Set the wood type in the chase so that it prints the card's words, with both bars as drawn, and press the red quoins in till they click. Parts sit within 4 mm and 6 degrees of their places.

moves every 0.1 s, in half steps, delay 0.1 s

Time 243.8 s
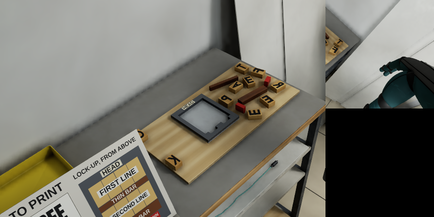C542 R642691573500600500444500583080t513490603i518589604m503590605e660659476

hold
B501503501
B502511503
B505522505
B507533507
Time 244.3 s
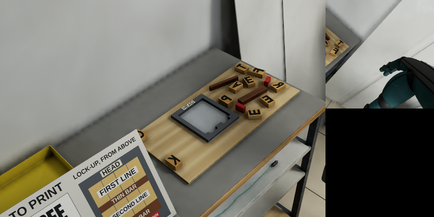C542 R636691570500600500443500582080t513490603i518589604m503590605e655659475

B509543510
B511551512
B513558514
B513564515
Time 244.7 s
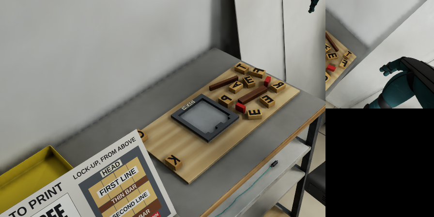C542 R614691562500600500440500580080t513490603i518589604m503590605e635659466

B514567516
B514568516
B514568516
R501500502 B513565515
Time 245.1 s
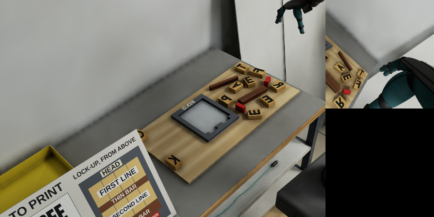C542 R579691546500600500436500577080t513490603i518589604m503590605e608659453

B512560514
B511553513
B510545511
B508536508
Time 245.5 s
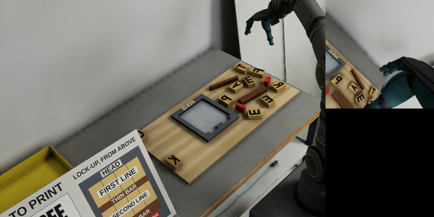C542 R555691534500600500434500575080t513490603i518589604m503590605e587659442

B506525506
B503514503
hold
hold
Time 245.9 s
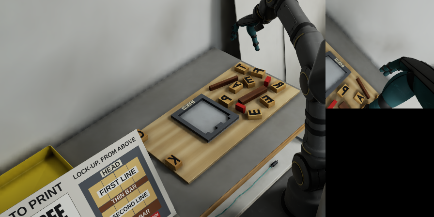C542 R550691532500600500433500574080t513490603i518589604m503590605e580659438

hold
hold
hold
hold
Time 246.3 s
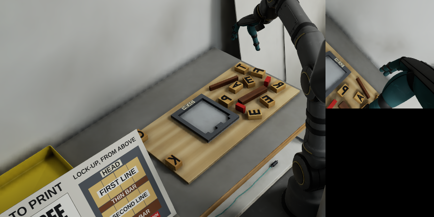C542 R550691532500600500433500574080t513490603i518589604m503590605e580659438

E498500
E483501
E455502
E421503
E389504
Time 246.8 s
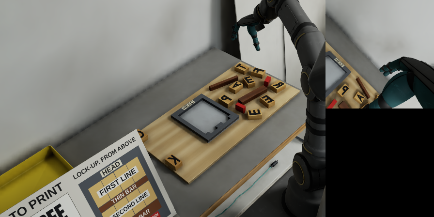C542 R550691532500600500433500574080t513490603i518589604m503590605e580659438

E367504
E360504
E367504
E389504
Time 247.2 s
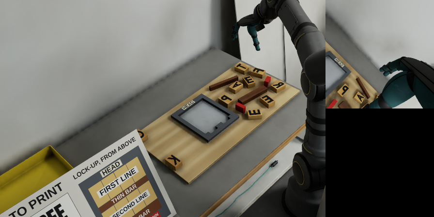C542 R550691532500600500433500574080t513490603i518589604m503590605e580659438

E423503
hold
hold
hold
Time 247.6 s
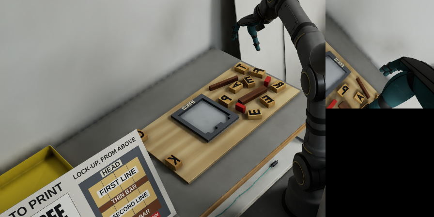C542 R550691532500600500433500574080t513490603i518589604m503590605e580659438

hold
hold
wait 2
R497512510500502500500t500505501i500495501m500494500
R495528519500504500500t500511501i500489501m500489500
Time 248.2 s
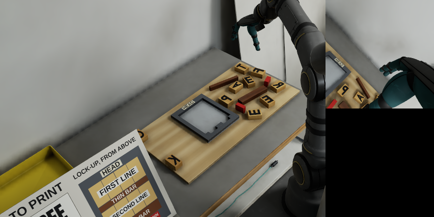C542 R550692532500600500433500575080t513493604i518585605m503586605e580659439

R488558541500508500500t500511501i500488501m500488500
R483586558500510500500t500512500i500489500m500488500
R478614578500514500500t500511500i500489500m500488500
R475630587500516500500t500512500i500489500m500488500
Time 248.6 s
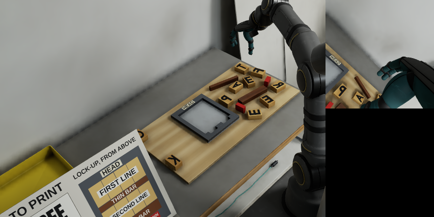C542 R547704541500600500438500578054t513506605i518572606m503573605e578661446

R474638593500518500500t500512500i500489500m500488500
R474642593502518500500t500511500i500488500m500488500
R474646593502518500500t500510500i500494500m500495500
R474648593502518500500t500503500i500495500m500495500
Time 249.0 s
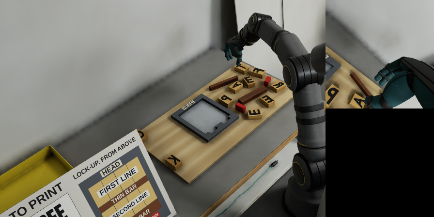C542 R542733559500600499448501585026t513520605i518559606m503559605e573670461

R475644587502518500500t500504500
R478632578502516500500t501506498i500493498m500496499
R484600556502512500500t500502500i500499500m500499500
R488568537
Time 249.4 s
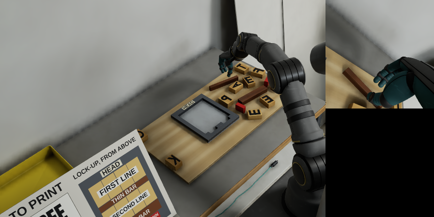C542 R539753571500600499455501589018t513524604i518554605m503556605e568685476

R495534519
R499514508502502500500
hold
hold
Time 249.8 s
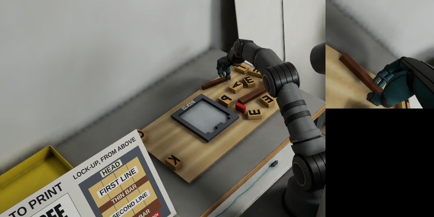C542 R538757574500600500456500590021t513522605i518556606m503556605e567688478

hold
R488500500
R478502501500498500500
R470504500500496500500
R470506500
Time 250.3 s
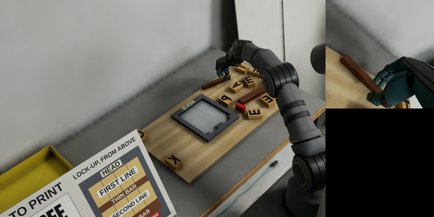C542 R535758574500600500455500589021t513522605i518556606m503556605e566689478

R478512501502498500500
R490520501
R500528500
R502528500t500503500i500496500m500497500
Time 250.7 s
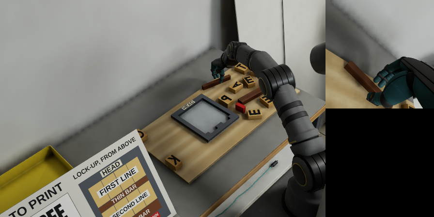C542 R532761574500600501455499589021t513522605i518556606m504556605e564691479

R502522500t500505500i500494500m500495501
R502524498t500506500i500494500m500496501
R503524496t500506500i500493500m500496501
Rt500505499i500493499m500496500
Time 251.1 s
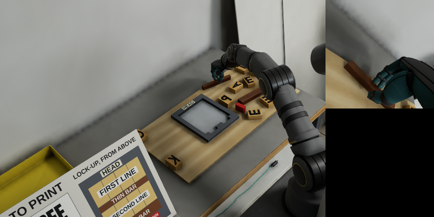C542 R532761575499600503455497589012t513527605i518552606m504552605e565691479

Rt500505500i500492499m500496500
Rt500505500i500491499m500496500
Ri500491499m500496501
Rt500505500i500496499m500496501
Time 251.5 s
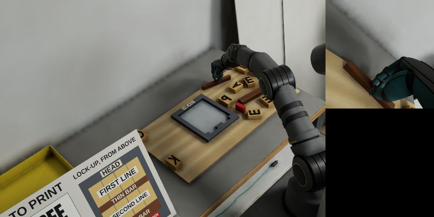C542 R532761575499600503455497589001t513534605i518548607m504547604e565691479

R503518494i499497498m500496501
R501510494t500501499i499495498m500501500
R501494492t500505498i499492498m500502500
R498478486496498497500t500504498i500494498
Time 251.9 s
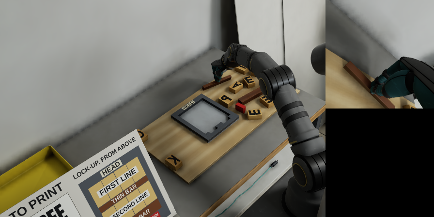C542 R532760574499600502455498589000t513535605i517543606m504543604e565691479

R485464463496494499500
R471458439498488502500i500496499
R457468409497484504500
R450482389497480504500t501504499
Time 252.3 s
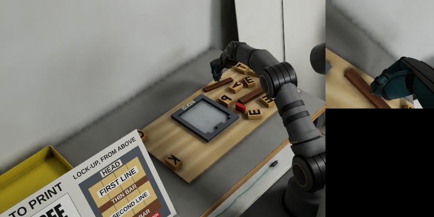C542 R529755567499600500451499587000t512536604i518543606m504545604e565682472

R446494377497478504500
R444500374495478503500
R444504376495478503500i500498499
R448506385496480501500t501504498
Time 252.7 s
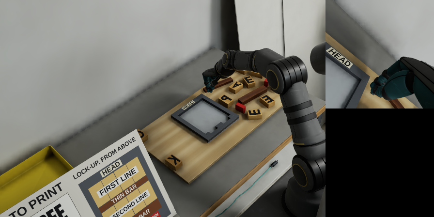C542 R519754545497600499440499580000t512535604i518542605m504545604e567671461

R459508411496484501500
R473506439496490501500
R486504470
Rt501504499
